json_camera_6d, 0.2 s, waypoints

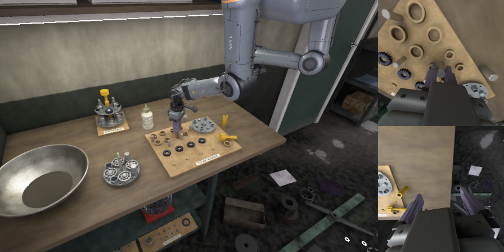R 339 -228 1199, -4 80 60, 77 -35 53, 94. L -62 14 1064, -3 80 59, 34 -55 76, 22. Base. Camera 1519, 4 -80 -60
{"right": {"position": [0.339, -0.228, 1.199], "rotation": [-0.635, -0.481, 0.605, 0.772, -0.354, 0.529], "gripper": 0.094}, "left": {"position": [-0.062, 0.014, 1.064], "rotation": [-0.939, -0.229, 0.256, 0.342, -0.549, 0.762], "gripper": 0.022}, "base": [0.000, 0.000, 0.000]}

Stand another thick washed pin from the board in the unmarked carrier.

{"right": {"position": [0.339, -0.228, 1.199], "rotation": [-0.635, -0.481, 0.605, 0.771, -0.354, 0.529], "gripper": 0.094}, "left": {"position": [-0.061, 0.006, 1.058], "rotation": [-0.939, -0.229, 0.256, 0.342, -0.549, 0.762], "gripper": 0.000}, "base": [0.000, 0.000, 0.000]}
